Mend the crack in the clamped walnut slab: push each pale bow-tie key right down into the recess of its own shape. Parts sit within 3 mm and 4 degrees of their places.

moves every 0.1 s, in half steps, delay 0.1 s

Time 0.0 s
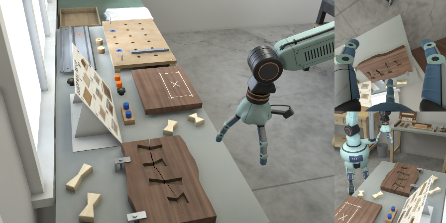C536 R560661443500600500436500423142t500418647i571541647m429541647e644572445

hold
B503499502
B509497508
B518494516
B528491525
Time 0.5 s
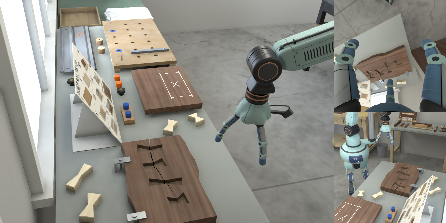C536 R559661443499600500438500422142t500418647i571541647m429541647e643572446

B537488533
B545486539
B551484544
B556483550
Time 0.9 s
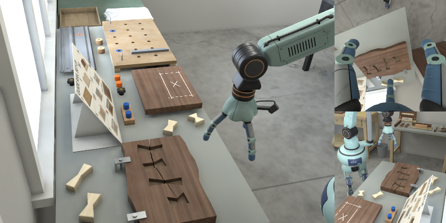C536 R550661446499600500446500416142t500418647i571541647m429541647e634572457

B560482554
B564482556
B566481557
B566481558
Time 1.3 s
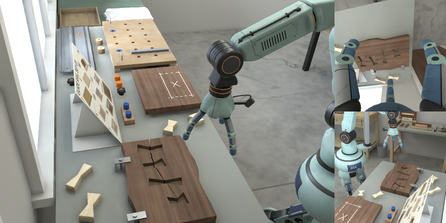C536 R534661449499600500461500408142t500418647i571541647m429541647e616572473

B564481557
B561482554
B558483551
B554484547
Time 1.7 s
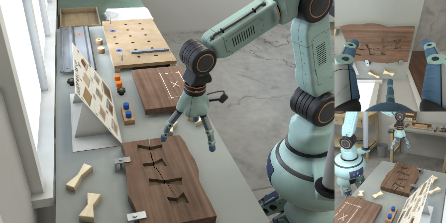C536 R518661450500600500477500403142t500418647i571541647m429541647e594572487

B547486542
B540488536
B532490528
B523492520
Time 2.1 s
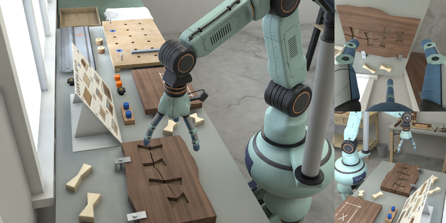C536 R506661448500600500489500401142t500418647i571541647m429541647e576572495

B513495513
hold
hold
hold
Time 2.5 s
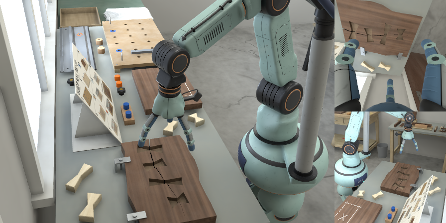C536 R503661447500600500492500400142t500418647i571541647m429541647e570572497

hold
hold
hold
hold
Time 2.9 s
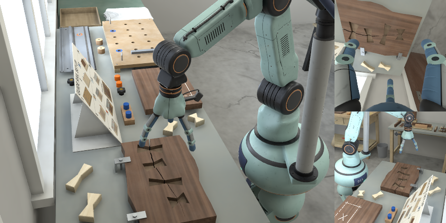C536 R504661447500600500492499400142t500418647i571541647m429541647e571572497

R487510498t500507500i494497500m506497500
R470522498t500512500i490494500m510494500
R448540494t500511500i490494500m510494500
R428552490t500509499i491495499m509495499
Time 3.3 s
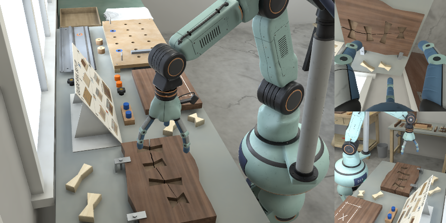C536 R499665447500600500492500400130t500427647i563536647m437536647e568574495

R419560488t500506500i491495500m509495500
R415564490500502500500t500505500i490495500m510495500
R414566489t500506500i490494500m510494500
R412566488t500507500i490494500m510494500
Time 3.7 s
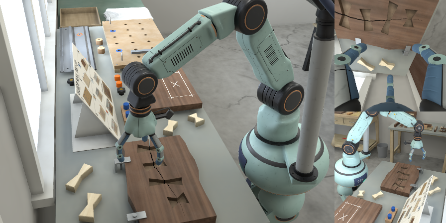C536 R482678445501600500491500400108t500435647i552530647m448530647e553583488

R412566488t500508500i490494500m510494500
R413566491500502503500t500508500i490494500m510494500
R413566491t500508500i490494500m510494500
R415568490t500508500i490494500m510494500
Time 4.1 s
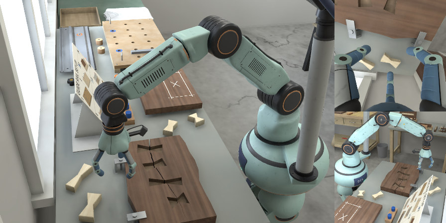C536 R463692442501600500490500400083t500445647i541524647m459524647e537598481

R421570490t500508500i491495500m509495500
R430566491t500511500i495497500m505497500
R450552494t500512500i496498500m504498500
R468536496499502502500t500508500i499499500m501499500
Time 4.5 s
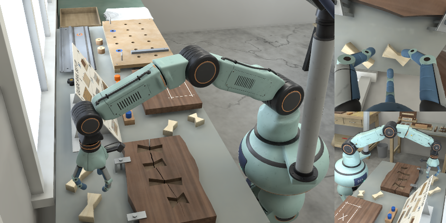C536 R447707441501600500490500400062t500456647i532518647m468518647e523619477

R484518498t500507499i488493497m512493497
Rt500504500i499500500m501500500
Rt500508498i492495497m508495497
Rt500501500i505503501m495503501
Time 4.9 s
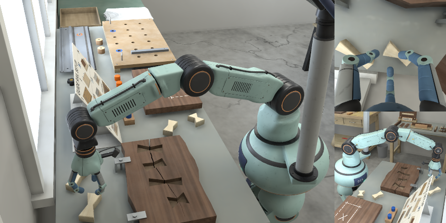C536 R444710440500600500489500401048t500464646i526515646m474515646e520626476

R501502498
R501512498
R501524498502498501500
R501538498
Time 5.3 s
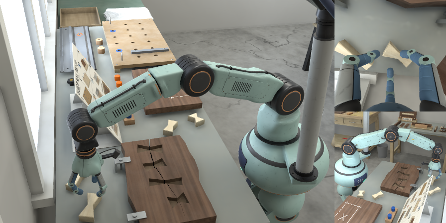C536 R444712440500600500490500401053t500465646i530517647m470517647e520626476

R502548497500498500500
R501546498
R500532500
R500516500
